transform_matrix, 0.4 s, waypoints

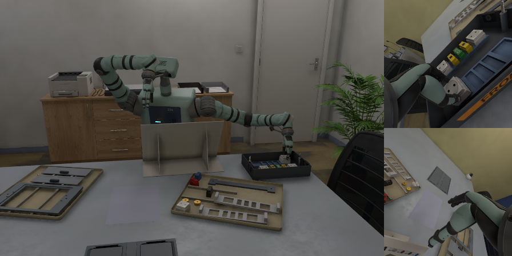R 486 4 383, 0 0 -100, 100 0 0, 81, tips 13 -10 103, 18 89 104, 3 90 105. L 250 686 54, 1 -7 -100, -97 -25 0, 21, tips 15 -16 105, 13 -62 105, 5 -38 53. Base. Camera 1909 396 742, -94 -13 -31, -13 99 0
right matrix: 0.002 1.000 0.002 0.486 1.000 -0.002 -0.002 0.004 -0.002 0.002 -1.000 0.383; gripper: 0.081; thumb: 0.013 -0.010 0.103; index: 0.018 0.089 0.104; middle: 0.003 0.090 0.105
left matrix: 0.247 -0.969 0.014 0.250 -0.966 -0.247 -0.070 0.686 0.071 0.004 -0.997 0.054; gripper: 0.021; thumb: 0.015 -0.016 0.105; index: 0.013 -0.062 0.105; middle: 0.005 -0.038 0.053
base: 0.000 0.000 0.000

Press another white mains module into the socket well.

right matrix: 0.002 1.000 0.001 0.486 1.000 -0.002 -0.003 0.004 -0.003 0.001 -1.000 0.383
left matrix: 0.247 -0.969 -0.004 0.251 -0.969 -0.247 -0.002 0.683 0.001 0.004 -1.000 0.049; gripper: 0.006; thumb: 0.017 -0.055 0.088; index: 0.019 -0.023 0.087
